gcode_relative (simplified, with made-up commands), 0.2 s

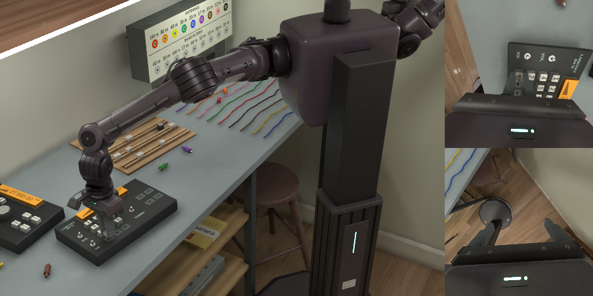R 325 -393 329, 0 0 -100, 0 -100 0, 110. L -60 699 71, -1 0 -100, 84 54 0, 15. Base. Camera -1244 736 1038, 81 -25 -53, -31 -95 -3

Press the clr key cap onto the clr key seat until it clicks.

T2 G91 G1 X0.3 Y-0.5 Z-7.0 A0.0 B0.0 C0.0 S0.0
